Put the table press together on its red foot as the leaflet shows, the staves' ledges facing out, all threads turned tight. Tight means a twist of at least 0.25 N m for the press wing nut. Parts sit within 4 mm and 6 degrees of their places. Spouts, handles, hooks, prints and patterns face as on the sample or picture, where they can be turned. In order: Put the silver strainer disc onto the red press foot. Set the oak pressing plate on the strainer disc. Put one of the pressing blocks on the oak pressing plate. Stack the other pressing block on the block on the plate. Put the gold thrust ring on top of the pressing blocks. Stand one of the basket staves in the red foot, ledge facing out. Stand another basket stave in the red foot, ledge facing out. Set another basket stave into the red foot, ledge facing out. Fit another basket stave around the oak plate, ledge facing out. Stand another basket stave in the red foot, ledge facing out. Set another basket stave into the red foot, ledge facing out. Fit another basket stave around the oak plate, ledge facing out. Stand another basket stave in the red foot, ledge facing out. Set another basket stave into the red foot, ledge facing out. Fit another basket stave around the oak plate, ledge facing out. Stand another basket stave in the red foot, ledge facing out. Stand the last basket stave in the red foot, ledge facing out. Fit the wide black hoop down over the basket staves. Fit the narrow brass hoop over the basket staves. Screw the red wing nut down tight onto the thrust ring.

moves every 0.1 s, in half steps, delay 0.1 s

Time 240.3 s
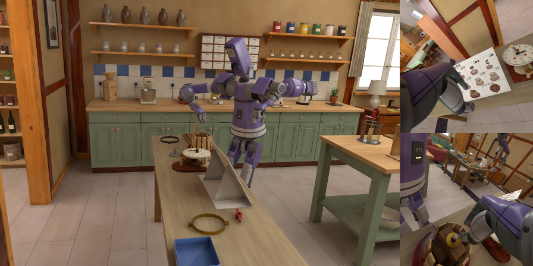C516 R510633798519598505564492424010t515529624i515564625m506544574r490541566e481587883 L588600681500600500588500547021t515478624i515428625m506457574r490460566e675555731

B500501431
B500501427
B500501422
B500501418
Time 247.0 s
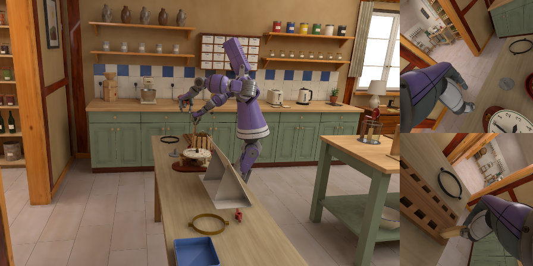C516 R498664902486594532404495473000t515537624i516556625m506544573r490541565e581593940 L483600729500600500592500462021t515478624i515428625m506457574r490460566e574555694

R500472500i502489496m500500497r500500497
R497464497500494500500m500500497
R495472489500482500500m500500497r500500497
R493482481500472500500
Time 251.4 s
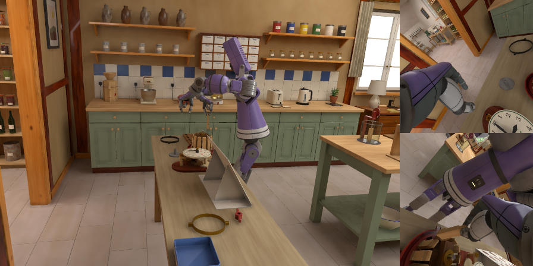C516 R522622817505594465600493495000t516537624i516556625m506545563r490543555e520588898 L483600729500600500592500462021t515478624i515428625m506457574r490460566e574555694

R506502477500462500500
R504502484500470500500
R502502491501484502500
hold
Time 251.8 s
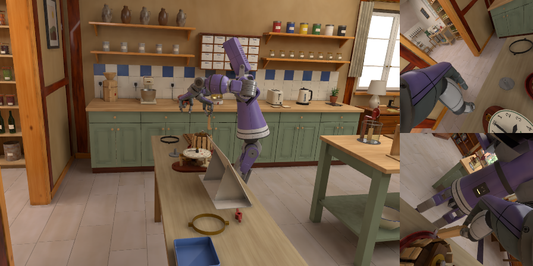C516 R523623812514594468598493521000t516537624i516556625m506545563r490543555e516588886 L483600729500600500592500462021t515478624i515428625m506457574r490460566e574555694

R501500502
hold
R499502498500492500500
R501506489500476500500e490482472
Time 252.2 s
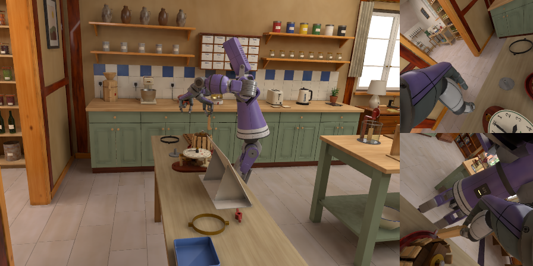C516 R523623812514594468597494523000t516537624i516556625m506545563r490543555e516588886 L483600729500600500592500462021t515478624i515428625m506457574r490460566e574555694

R502510485500466500500e486472458
R503510487500462500500e486466456
R502514491500460500500e487466456
R500516494500464500500e490468459
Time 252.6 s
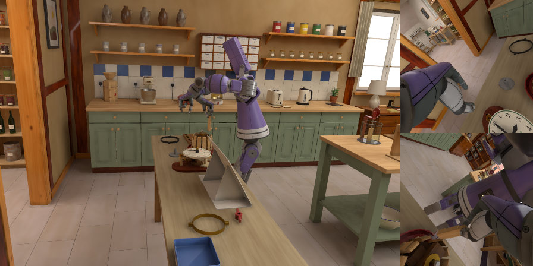C516 R524624810521594472590493543000t516537624i516556625m506545563r490543555e513583878 L483600729500600500592500462021t515478624i515428625m506457574r490460566e574555694

R499514496500468500500e494476464
R499512498500476500500e497490474
R499508498500486500500
hold
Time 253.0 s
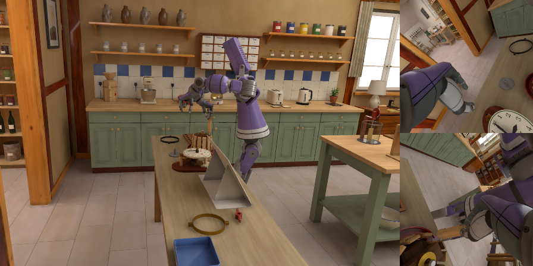C516 R524627809527594477577493563000t516537624i516556625m506545563r490543555e512579871 L483600729500600500592500462021t515478624i515428625m506457574r490460566e574555694

hold
hold
R502510499498496501500
R501524498496492501500
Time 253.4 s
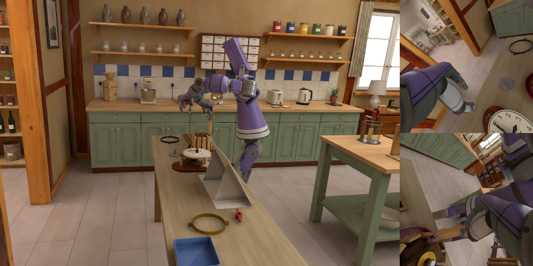C516 R524628809527594478576493564000t516537624i516556625m506545563r490543555e512579870 L483600729500600500592500462021t515478624i515428625m506457574r490460566e574555694

R501552498
R499576498
R500590500e506546492
R501588502e508540492
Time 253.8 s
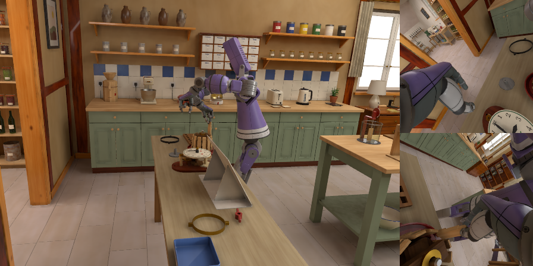C516 R524638809528593477574494567000t516537624i516556625m506545563r490543555e512585869 L483600729500600500592500462021t515478624i515428625m506457574r490460566e574555694

R501572502500500500500e508532492
R500548500
R498524501
R500508500
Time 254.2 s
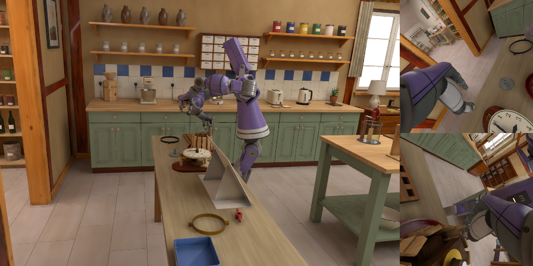C516 R524653809528593477574494567000t516537624i516556625m506545563r490543555e514592867 L483600729500600500592500462021t515478624i515428625m506457574r490460566e574555694

R500500500
hold
hold
R499502498
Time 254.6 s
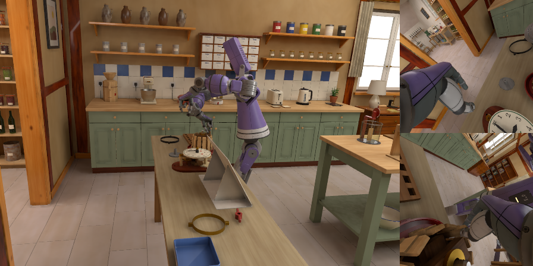C516 R524654809528593477574494567000t516537624i516556625m506545563r490543555e514593867 L483600729500600500592500462021t515478624i515428625m506457574r490460566e574555694

hold
R500504500
R500504500
R500506500
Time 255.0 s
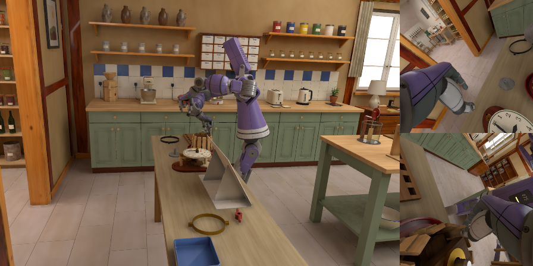C516 R524654809528593477574494567000t516537624i516556625m506545563r490543555e514593867 L483600729500600500592500462021t515478624i515428625m506457574r490460566e574555694

R500506500
R500506500
R500504500
R500504500
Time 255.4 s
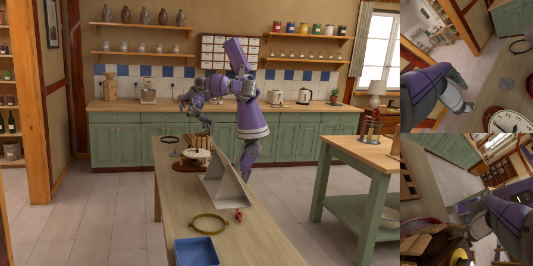C516 R524656809528593477574494567000t516537624i516556625m506545563r490543555e514594867 L483600729500600500592500462021t515478624i515428625m506457574r490460566e574555694

R500504500
R500508500
R500510500
R500512500
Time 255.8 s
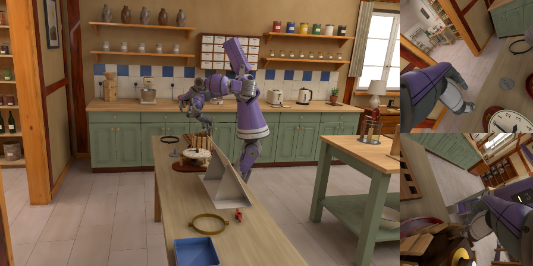C516 R524657809528593477574494567000t516537624i516556625m506545563r490543555e515595867 L483600729500600500592500462021t515478624i515428625m506457574r490460566e574555694

R500510500
hold
R500502500
hold
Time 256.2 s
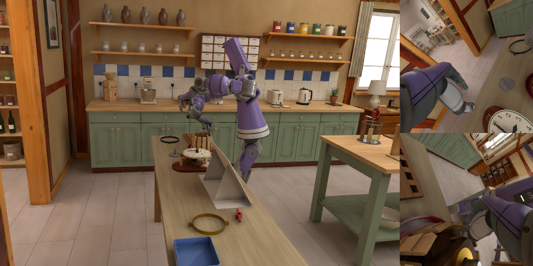C516 R524659809528593477574494567000t516537624i516556625m506545563r490543555e515596866 L483600729500600500592500462021t515478624i515428625m506457574r490460566e574555694

hold
R500500500t501505498i501494498
R500498500t501500500i500499500
Rt500499500i500501500
R501498502t500499500i500502500
R501498502t500498500i500502500
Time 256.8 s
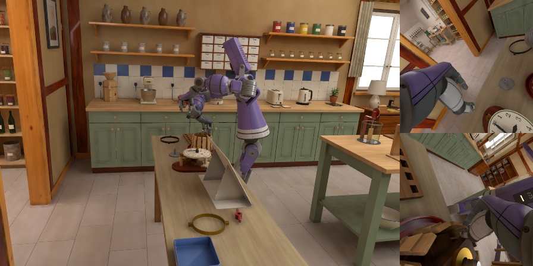C516 R524659809528593477574494567001t516535624i516557626m506545563r490543555e515596866 L483600729500600500592500462021t515478624i515428625m506457574r490460566e574555694

R500496500t500498500i500503500
R500490500t500497500i499504500
R500484500t500497500m500499504r500498504
R500478500i499503500m500500504r500498506
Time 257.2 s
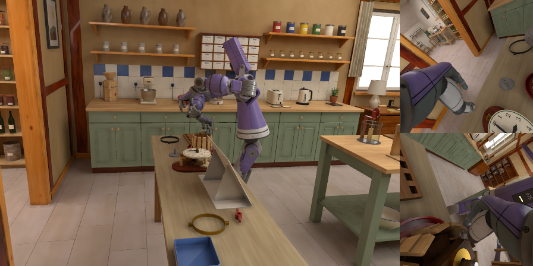C516 R524657809528593477574494567005t516533624i516561625m506545563r490543555e515595867 L483600729500600500592500462021t515478624i515428625m506457574r490460566e574555694

R500478500m500499503r500497506
R502484499m500500502r500499505
Rt500499500m500498505r500499504
Rr500500503
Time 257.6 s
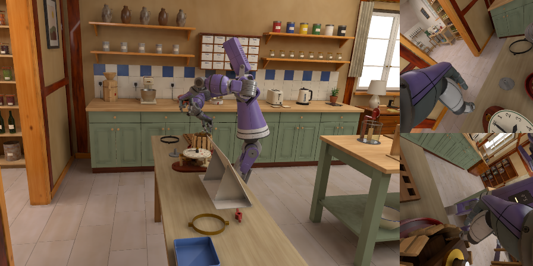C516 R524653809528593477574494567007t516531624i515563626m506544567r490540563e514593868 L483600729500600500592500462021t515478624i515428625m506457574r490460566e574555694

Rm500499504r500500502
Rt500497500i500503500m500500502r500500502 Lt501497500i500503500
R499500502500506500500t500495500i500505500m500500502 L507504494502494499500
R499498504501514502500m500500502 L515512487506488498500t501492499i501508499m500500499r500499498
